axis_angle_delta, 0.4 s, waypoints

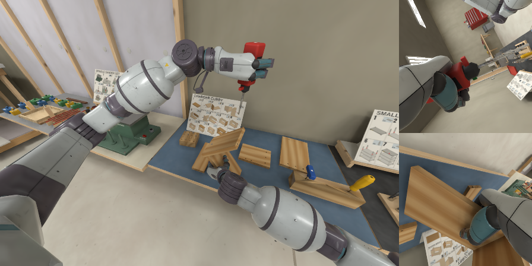R 681 96 900, 99 1 -11, -8 77 -64, 11, tips 20 40 153, 27 72 154, 5 72 154. L 699 1 1351, 70 -71 -4, 70 70 -11, 0, tips 13 -55 141, 27 -38 131, 8 -43 97. Base. Head 22 38. Camera 201 32 1447, 73 29 -62, 37 -93 0

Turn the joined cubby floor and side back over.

right position: 1.6 0.4 0.6; rotation: -0.82 -0.13 0.56 16.9; gripper: 0.0; thumb: 0.3 3.6 -1.5; index: 0.2 -2.8 -1.3; middle: 0.1 -1.3 -0.7
left position: 0.0 0.1 0.1; rotation: 0.86 0.51 0.02 0.7; thumb: 0.5 -2.1 -0.9; index: -0.1 0.4 -0.3; middle: 0.1 0.4 -0.4
base: 0.1 0.0 0.0
head: -0.3 0.0
